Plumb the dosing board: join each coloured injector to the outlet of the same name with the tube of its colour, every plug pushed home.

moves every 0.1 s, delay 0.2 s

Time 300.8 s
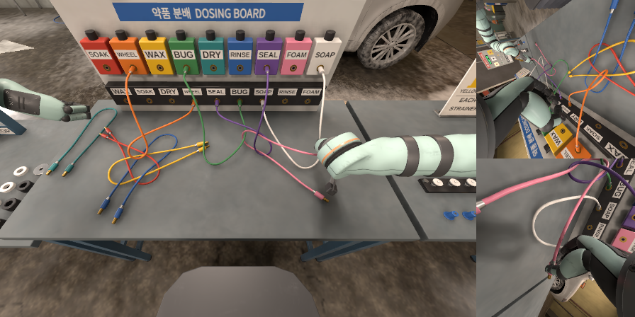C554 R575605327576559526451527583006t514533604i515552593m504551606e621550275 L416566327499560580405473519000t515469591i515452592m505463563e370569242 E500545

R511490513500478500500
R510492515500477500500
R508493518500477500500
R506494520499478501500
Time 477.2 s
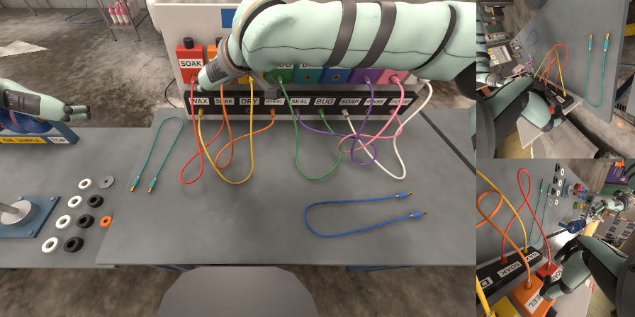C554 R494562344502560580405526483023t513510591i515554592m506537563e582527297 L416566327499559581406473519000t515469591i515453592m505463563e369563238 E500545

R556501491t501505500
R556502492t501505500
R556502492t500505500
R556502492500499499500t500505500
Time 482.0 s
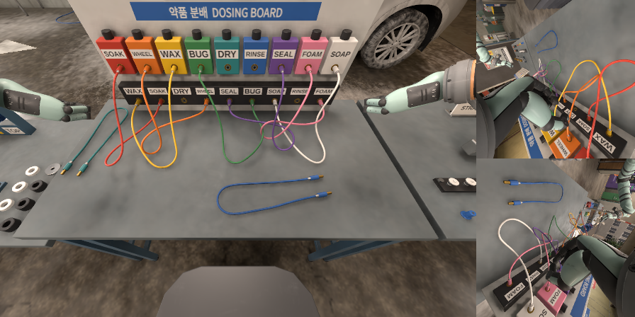C554 R580566332502560580405527482000t515531590i515547591m506537562e633527237 L416566327499559581406473519012t514483602i515452592m505464572e369563239 E500545

Lm500499507
Lm500499507
Lm500498507
Lm500498507
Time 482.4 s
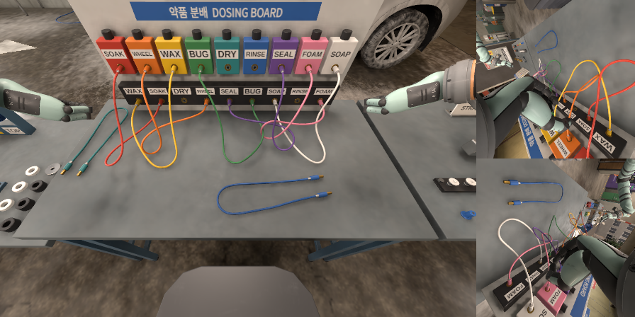C554 R580566332502560580405527482000t515531590i515547591m506537562e633527237 L416566327499559581406473519019t513488604i515452592m505462582e369563239 E500545

Lm500498507
Lm500497507
L499499499500499500500m500497507
L493503500500496500500m500496506
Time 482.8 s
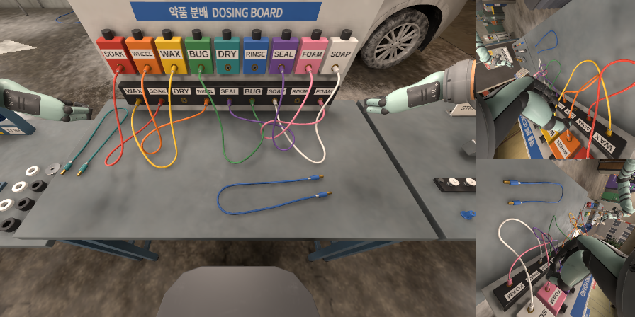C554 R580566332502560580405527482000t515531590i515547591m506537562e633527237 L416566327499559581406473519020t512489604i516452592m504460592e369563239 E500545

L487507501500491500500m500495506
L485509502500484500500m499495506
L486509503500478500500m499495506
L487508503501476500500m500496504
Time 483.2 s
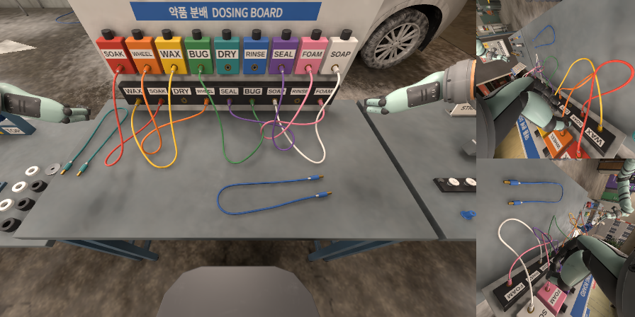C554 R580566332502560580405527482000t515531590i515547591m506537562e633527237 L413568328494559580405473513022t512489604i515452592m504457599e368564237 E500545

L487508502501476500500
L487508502500475500500
L487508503500475500500e500489504
L486508504500476501500e500490507
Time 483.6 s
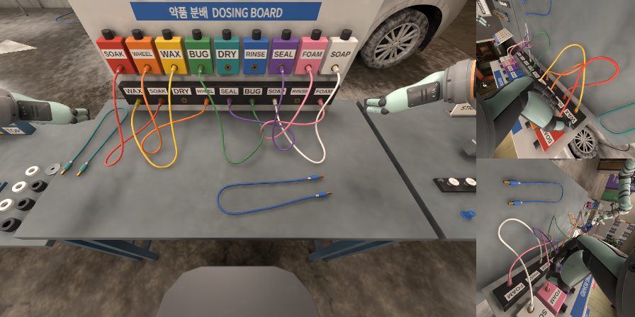C554 R580566332502560580405527482000t515531590i515547591m506537562e633527238 L405573329463559572407473475025t512489604i515452592m503451605e368563233 E500545

L486508504500476500500e500488508
L486508503500475500500e501489512
L486508503500475500500
L486508504500476500500
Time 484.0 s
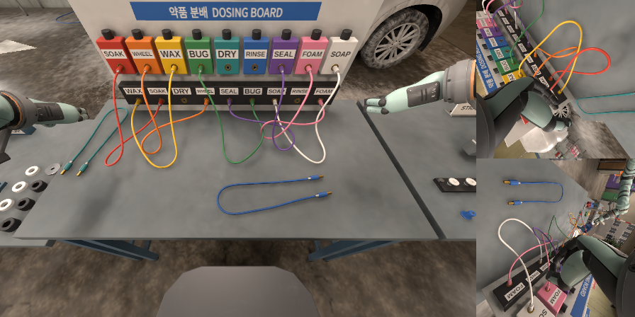C554 R580566332502560580405527482000t515531590i515547591m506537562e633528238 L398578331440559553423473443025t512489604i515452592m503451605e368558235 E500545

L485507504500476500500
L485508504500476500500
L485508504500476500500
L486508504501476500500
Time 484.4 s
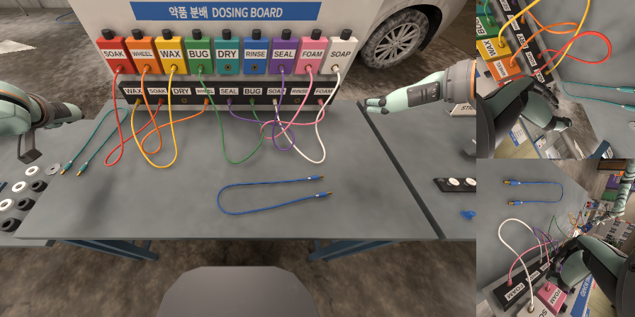C554 R580566332502560580405527482000t515531590i515547591m506537562e633527237 L391582332424559527449472418025t512489604i515452592m503451605e369555243 E500545

L486508504501476500500
L485508504500476500500
L485508505500475500500
L485509505500475500500
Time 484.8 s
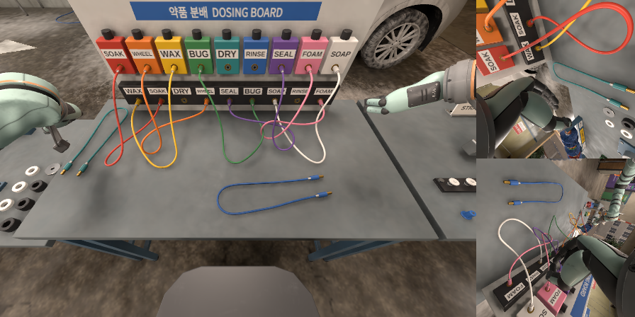C554 R580566331502560580405527482000t515531590i515547591m506537562e633527237 L385585334419559502478473406025t512489604i515452592m503451605e372561252 E500545

L484510504500476500500
L484510503500476500500
L484510502500476500500
L485511502501476500500
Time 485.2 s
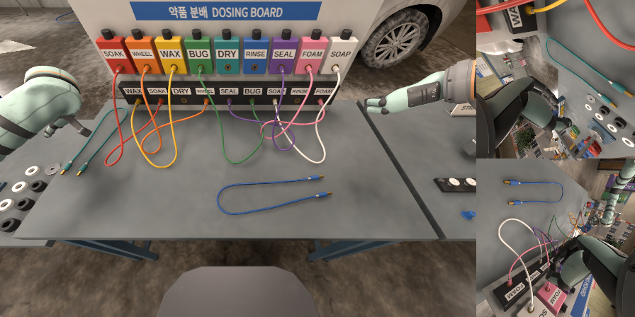C554 R580566331502560580405527482000t515531590i515547591m506537562e632527237 L377591335426559468519472406025t512489604i515452592m503451605e377566262 E500545

L486512502501476500500
L486513501500476500500
L487514500500476500500
L489515498500476500500
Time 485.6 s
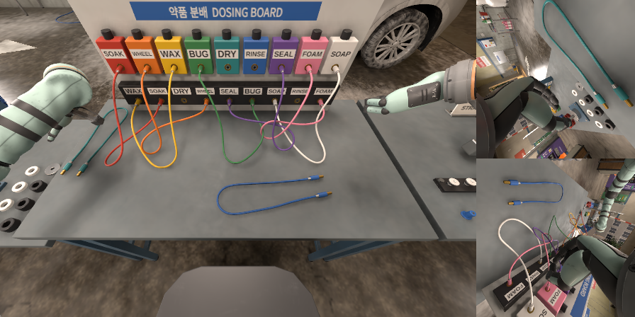C554 R580566331502560580405527482000t515531590i515547591m506537562e633527237 L371596336443559443552473419025t512489604i515452592m503451605e384570271 E500545

L490516497500476500500
L491516497501476500500
L492517496501477500500
L495517494500480500500
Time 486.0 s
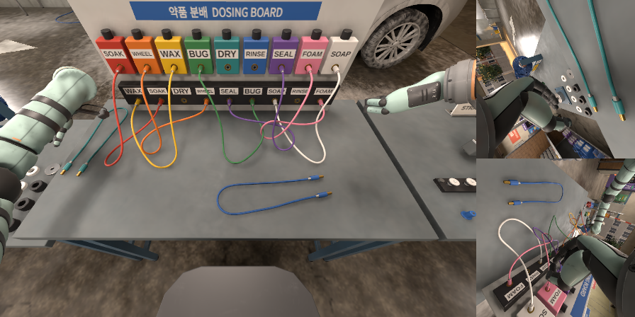C554 R580566331502560580405527482000t515531590i515547591m506537562e633527237 L367603335468559426578472444025t512489604i515452592m503451605e392572280 E500545

L497516493500484500500
L498515493501490500500
L499513494
L500508495
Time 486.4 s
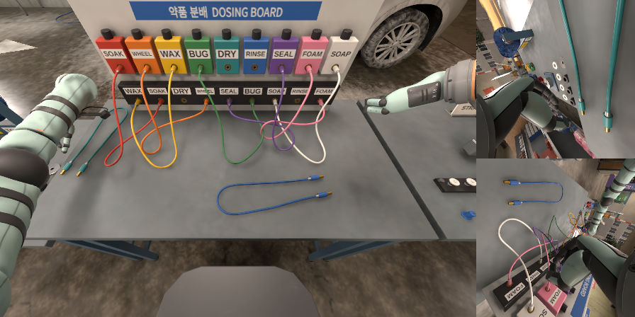C554 R580566331502560580405527482000t515531590i515547591m506537562e633527237 L365610334488559420590473467025t512489604i515452592m503451605e401571287 E500545

L500502496500500500500
hold
L501498499
hold
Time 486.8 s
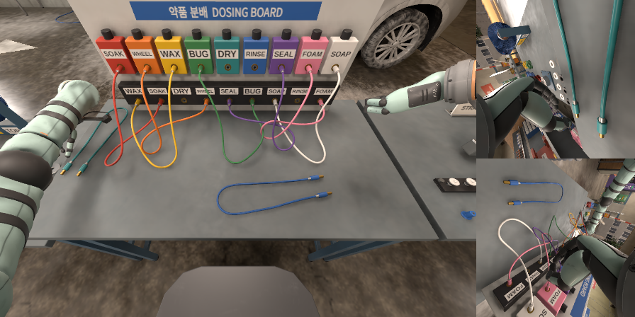C554 R580566331502560580405527482000t515531590i515547591m506537562e633527237 L365614332491559420591473470025t512489604i515452592m503451605e402572287 E500545

hold
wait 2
L501498497
L501498496
hold
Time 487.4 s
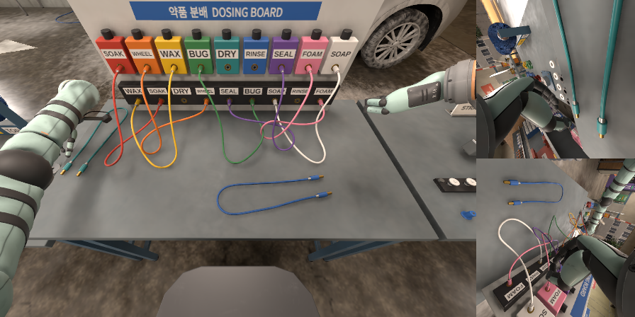C554 R580566331502560580405527482000t515531590i515547591m506537562e633527237 L365614333491559420591473469025t512489604i515452592m503451605e402572288 E500545

hold
L500502496
L501507495
L500511493
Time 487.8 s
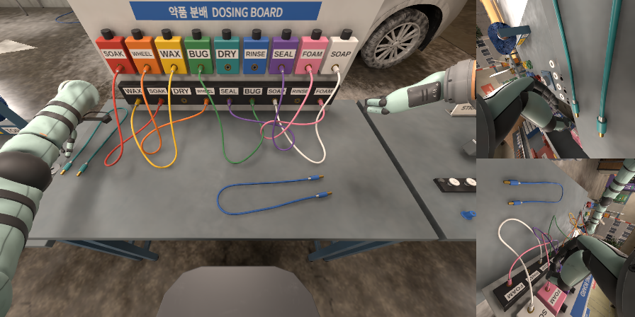C554 R580566331502560580405527482000t515531590i515547591m506537562e633527237 L365614332491559420591473469025t512489604i515452592m503451605e401572287 E500545

L500513491501499500500
L500512492
L500509493
L500506494
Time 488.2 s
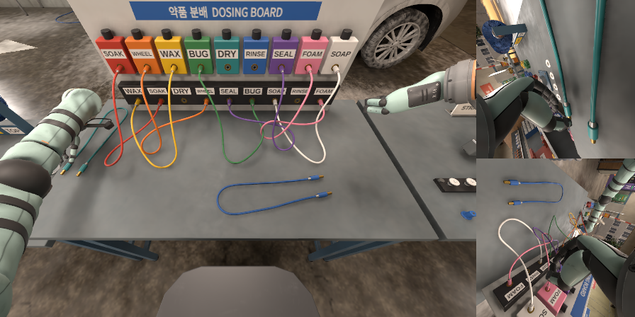C554 R580566331502560580405527482000t515531590i515547591m506537562e633527237 L365620330491560420592473470025t512489604i515452592m503451605e400576285 E500545

L500504496
L500501497
hold
hold
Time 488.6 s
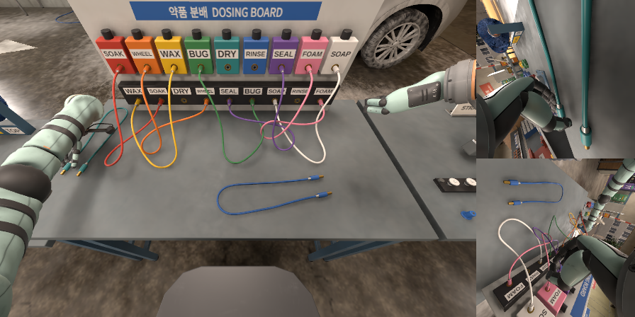C554 R580566331502560580405527482000t515531590i515547591m506537562e633527237 L365623328491560420592473470025t512489604i515452592m503451605e399578283 E500545

Lt500488500
Lt500477500
Lt502471496
Lt504472493
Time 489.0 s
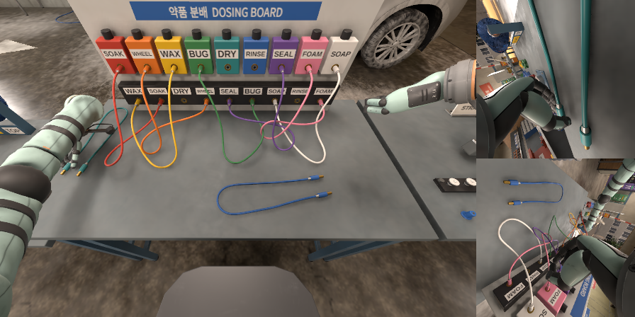C554 R580566331502560580405527482000t515531590i515547591m506537562e633527237 L364623328491560420592473470019t512483604i515452592m503451605e399578283 E500545

Lt506466484
Lt507463478m500502500
Lt506465478m500506499
Lt504469479i501507497m501511497
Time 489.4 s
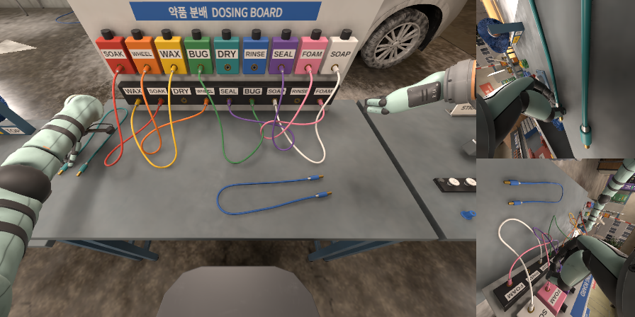C554 R580566331502560580405527482000t515531590i515547591m506537562e632527237 L364623328491560420592473470007t513468604i515449593m503448606e399578283 E500545

Lt502473481i502511496m502514495
Lt501474483
hold
hold
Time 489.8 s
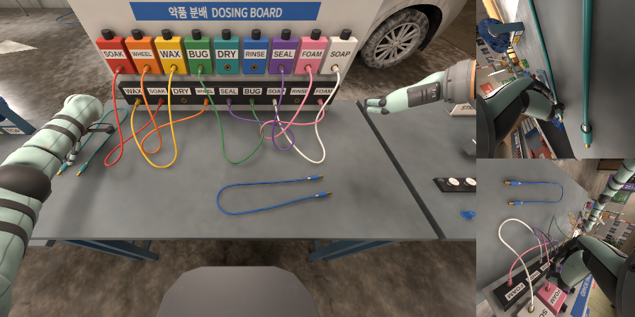C554 R580566331502560580405527482000t515531590i515547591m506537562e632527237 L364623328491560420592473470005t516462602i514444594m503445608e399578283 E500545

L501487502500503500500
L502472506499507500500
L503456511498514500500
L504446516497520501500
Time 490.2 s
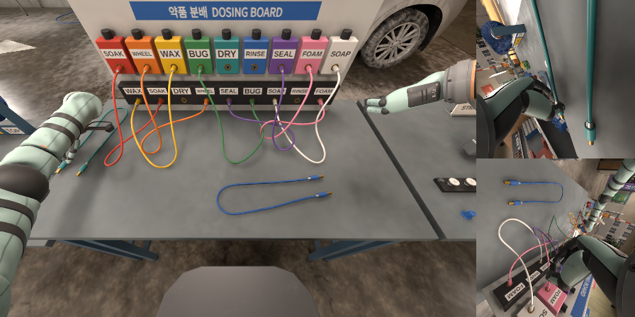C554 R580566331502560580405527482000t515531590i515547591m506537562e633527237 L365619329489559420591473467005t516462602i514444594m503445608e398577283 E500545

L504444521494522502500
L503444523492523503500
L505444522491524505500
L508445518491523506500
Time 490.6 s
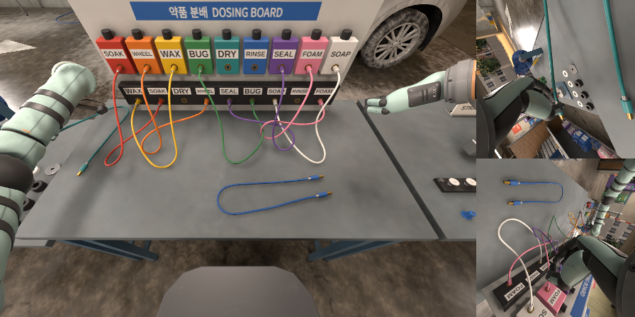C554 R580566331502560580405527482000t515531590i515547591m506537562e633527237 L365597338464554424578472444005t516462602i514444594m503445608e396570284 E500545

L511443511492523507500e495478500
L514442504493524507500e490479495
L517443497493523508500e488482492
L519442494494523509500
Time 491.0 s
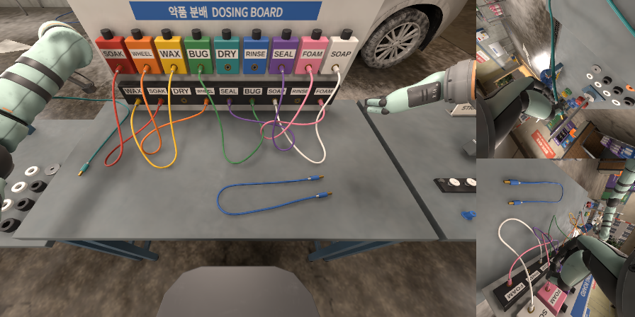C554 R580566331502560580405527482000t515531590i515547591m506537562e632527237 L368572346433540437556470423005t516462602i514444594m503445608e395560286 E500545

L519443493494523509500
L519443492495523510500
L519443491496523510500
L518443490497522510500
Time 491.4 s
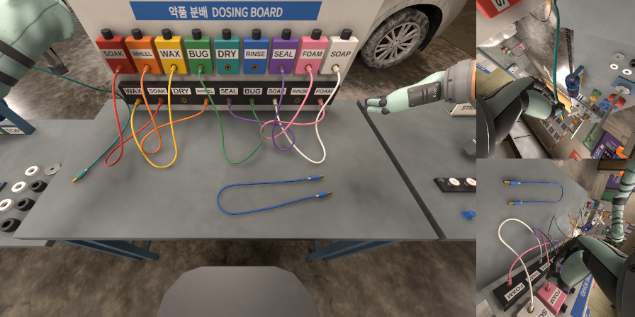C554 R580566331502560580405527482000t515531590i515547591m506537562e632527237 L376546345410524463529468410005t516462602i514444594m503445608e389552281 E500545

L517443490499522510500
L517443490500523510500
L517443491500523511500
L518443491501523511500
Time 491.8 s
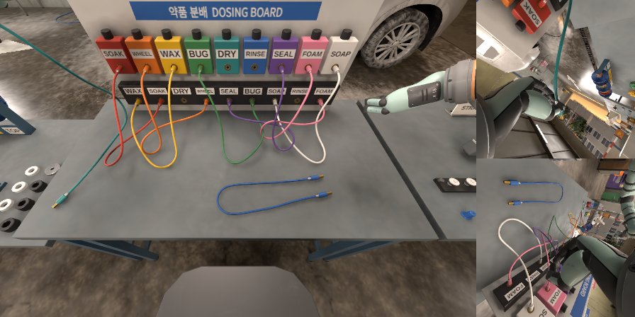C554 R580566331502560580405527482000t515531590i515547591m506537562e632527237 L382524343401510492505467406005t516462602i514444594m503445608e385542276 E500545

L522446490502524509500
L528450489502524507500
L539464488500523502500e504484499
L548479487498523497500
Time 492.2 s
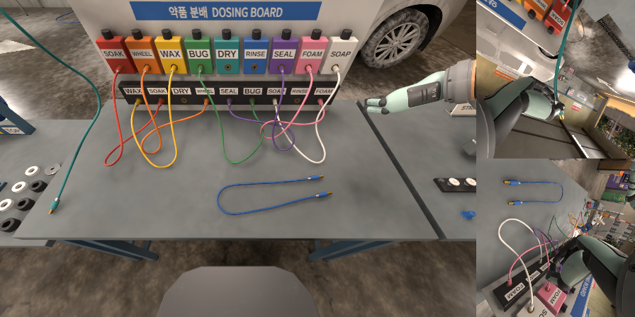C554 R580566331502560580405527482000t515531590i515547591m506537562e633527237 L393496340405493532472468410005t516462602i514444594m503445608e383533270 E500545

L552498487495524493500
L552513488493523490500
L549521489491523489500
L546524490489523490500
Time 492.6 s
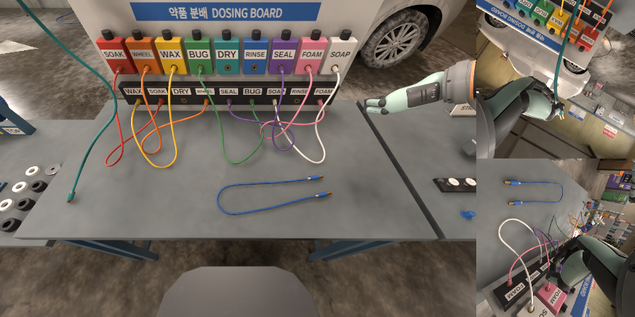C554 R580566332502560580405527482000t515531590i515547591m506537562e632527237 L415491336422500563441467427005t516462602i514444594m503445608e384527271 E500545

L546526490487522491500
L546526491487522491500
L546528493486523492500e508515517
L543531496486523494500
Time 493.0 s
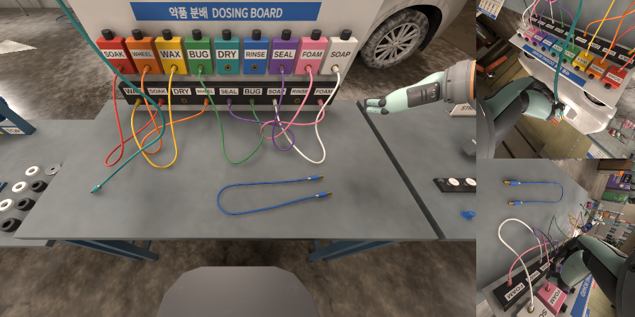C554 R580566332502560580405527482000t515531590i515547591m506537562e633527237 L434501332445518582418467453005t516462602i514444594m503445608e386528272 E500545

L536538502487523496500
L526546510488523497500
L509550519489520498500e503550511
L494551525491516499500e502552505
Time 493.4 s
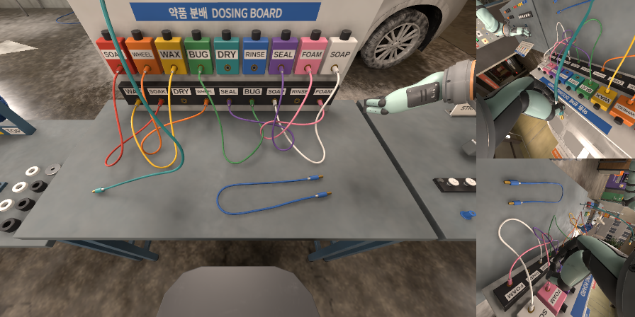C554 R580566332502560580405527482000t515531590i515547591m506537562e632527237 L454515331478538590406468490005t516462602i514444594m503445608e389536279 E500545

L484549528493509499500e501546500
L478545530494503499500
L477543530495501500500
L477544530495500501500
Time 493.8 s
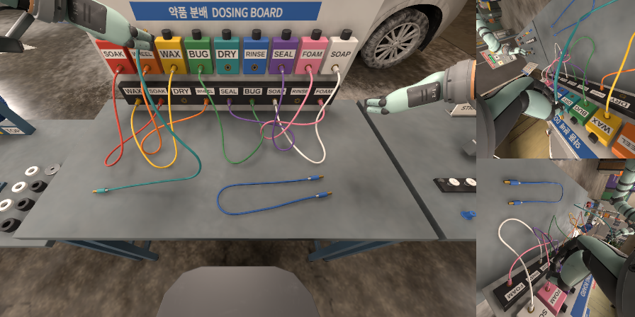C554 R580566331502560580405527482000t515531590i515547591m506537562e633527237 L453541343500551586406472518005t516462602i514444594m503445608e390556281 E500545

L478546529495499501500
L480547527496499501500
L483550524497500501500e512529499
L487552520498500500500e513532497
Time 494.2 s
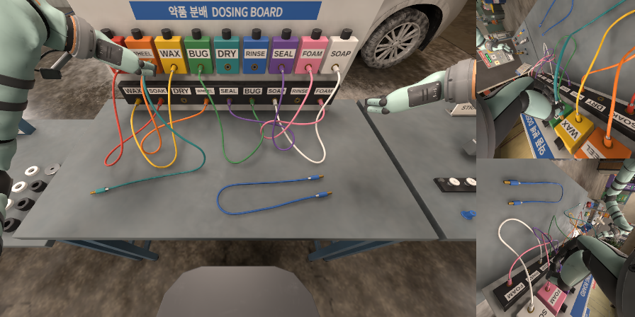C554 R580566331502560580405527482000t515531590i515547591m506537562e632527237 L444561357501558582406473520005t516462602i514444594m503445608e391569279 E500545

L492555514e512532494
L498557510500499501500e513532492
L502556509e516531493
L507553509
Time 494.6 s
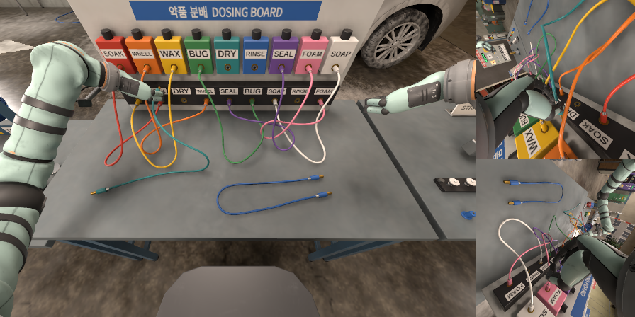C554 R580566331502560580405527482000t515531590i515547591m506537562e632527237 L439586366501560580406474521005t516462602i514444594m503445608e395583277 E500545

L519536510
L529515512
L525504513
L515499512
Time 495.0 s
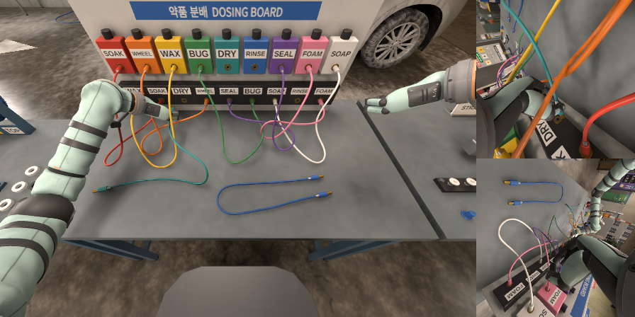C554 R580566331502560580405527482000t515531590i515547591m506537562e633527237 L445605370501560580406473521005t516462602i514444594m503445608e403594276 E500545

L506498507
L501498501
hold
hold
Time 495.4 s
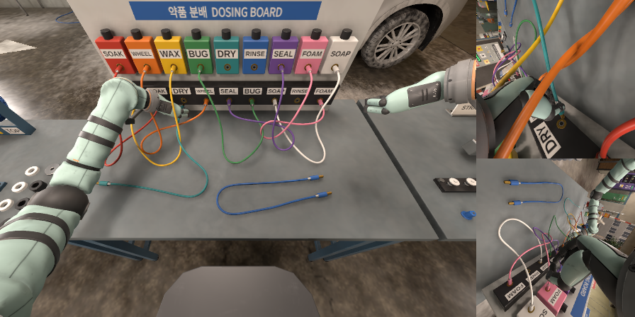C554 R580566331502560580405527482000t515531590i515547591m506537562e632527237 L450606375500560580406473521005t516462602i514444594m503445608e408593280 E500545

hold
hold
L499498500
L499498501
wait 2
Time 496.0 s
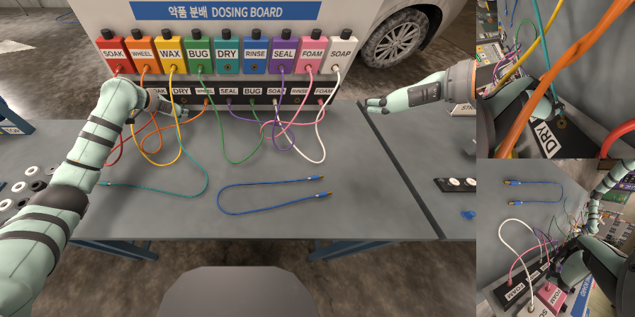C554 R580566331502560580405527482000t515531590i515547591m506537562e632527237 L450606375500560580406473521005t516462602i514444594m503445608e409593281 E500545

hold
L500498501505500500500
L500497504508501500500
L499497504506501500500
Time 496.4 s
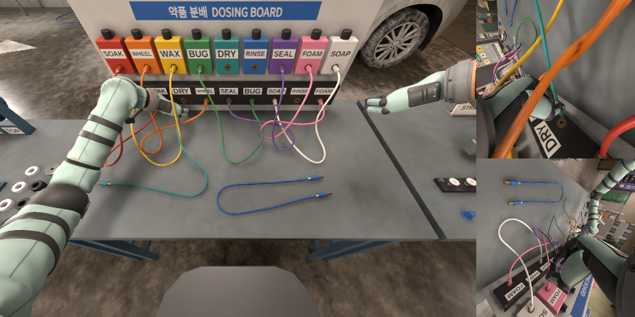C554 R580566331502560580405527482000t515531590i515547591m506537562e632527237 L450606376500559581406473520005t516462602i514444594m503445608e409593281 E500545

L499498504
L499499504
L500498503
L500498503
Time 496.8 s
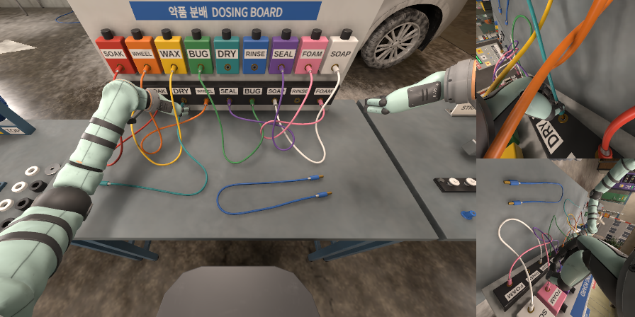C554 R580566331502560580405527482000t515531590i515547591m506537562e632527237 L450605378501553585406471519005t516462602i514444594m503445608e410594280 E500545

L500498503
hold
L499499500
hold
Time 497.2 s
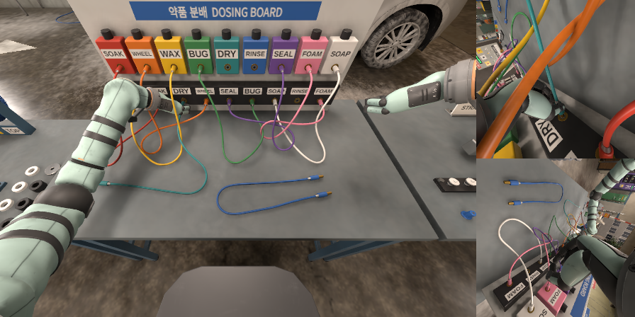C554 R580566331502560580405527482000t515531590i515547591m506537562e632527237 L450605379501553585406471519005t517462602i515444594m503445608e411593282 E500545

hold
L499499503
L499499505
L499499506
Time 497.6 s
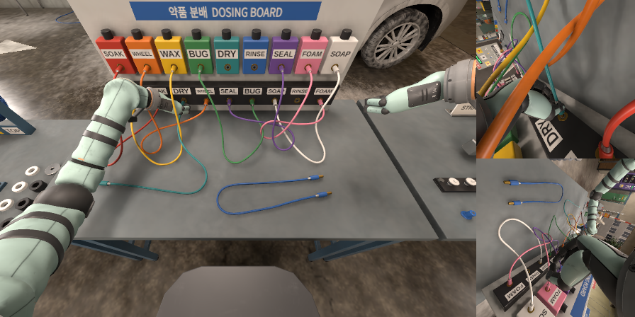C554 R580566331502560580405527482000t515531590i515547591m506537562e632527237 L450605380501553585406471519005t517462602i515444594m503445608e411593282 E500545

L498500506
L497500506
L497500508t501474483
L497501509t500473483i501509498
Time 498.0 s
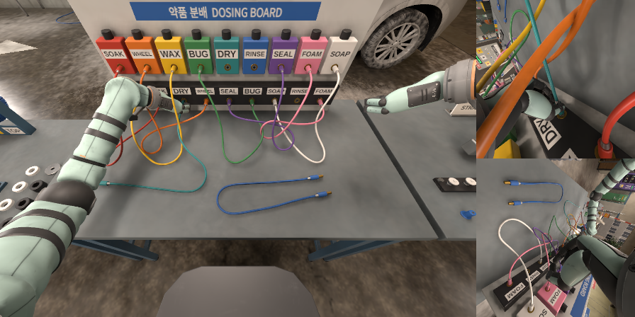C554 R580566332502560580405527482000t515531590i515547591m506537562e632527238 L450605382501553585406471520005t517462602i515445594m503445608e412593283 E500545

L496502511t499473483i501509498
L495502512t497473483
L495502511
Lt496473482
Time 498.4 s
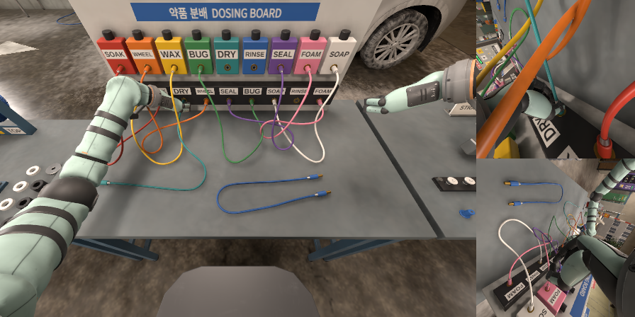C554 R580566332502560580405527482000t515531590i515547591m506537562e632528239 L450605384502553585406471520005t517461602i515444593m504445608e413592286 E500545

hold
hold
hold
L497502506
L497501502
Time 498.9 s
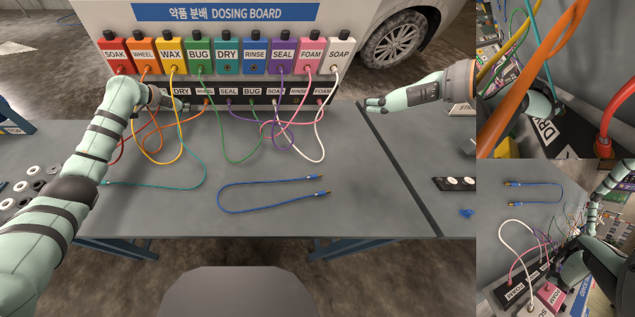C553 R580566332502560580405527482000t515531590i515547591m506537562e632528239 L450605385502553585406471520005t517460601i515442593m504444608e413591287 E500545

L498500498
L498499496
L498499496t500474483
hold
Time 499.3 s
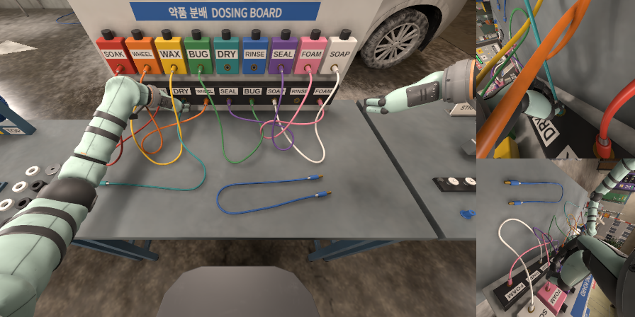C554 R580566332502560580405527482000t515531590i515547591m506537562e632527238 L450605383502553585406471520005t516460602i515443594m504444608e412592284 E500545

hold
Lt499473482
Lt496489494i500501500m500501500
Lt494519501
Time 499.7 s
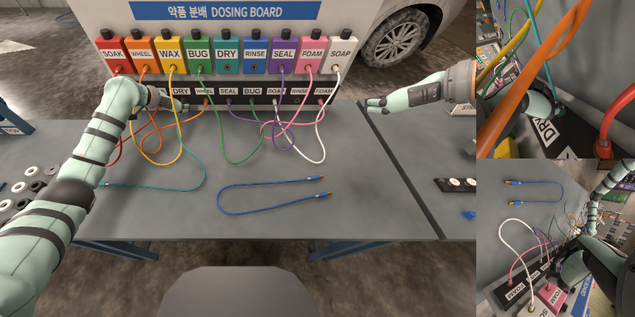C554 R580566331502560580405527482000t515531590i515547591m506537562e632527237 L450605382501553585406471519005t516461602i515443594m503444608e411592283 E500545

Lt496521501i500501500m500501500
Lt500524501
Lt502516500
Lt502507500
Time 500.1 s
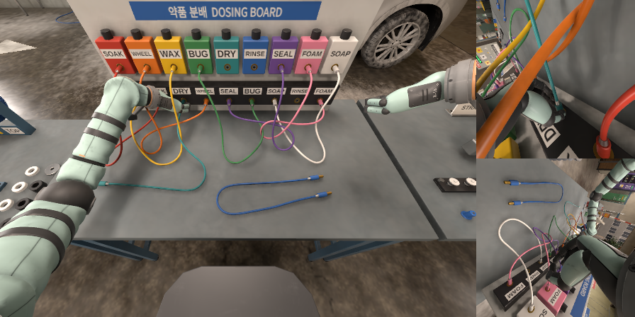C554 R580566331502560580405527482000t515531590i515547591m506537562e632527237 L450605382501553585406471519018t511472603i514442595m503442609e411592283 E500545

Lt501500500
hold
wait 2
L496488493t499511499i500505497m502521479
L492477486t499513495m502521455
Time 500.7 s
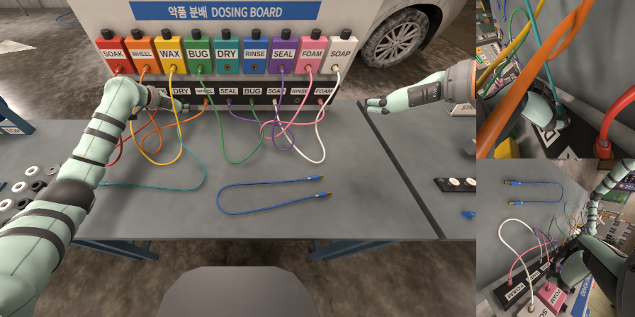C554 R580566331502560580405527482000t515531590i515547591m506537562e632527237 L450605382501553585406471519030t514485603i514442595m503442609e411592283 E500545

L479473477m503515458
L469471470t499503494e472497482
L474464470t500497493
L485455474500498499500t500495493m500500498
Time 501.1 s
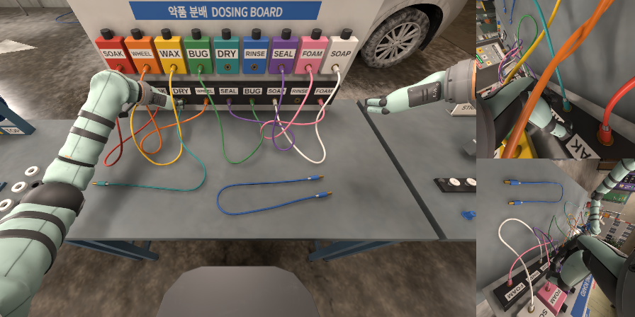C554 R580566331502560580405527482000t515531590i515547591m506537562e632527237 L445598376501553585406471519028t513495599i515447592m505464569e405591280 E500545

L494450478499491500500t500496495
L498452477499483500500t500496497
L494464470499479500500t500496499e482482491
L487478462499477499500t500496500
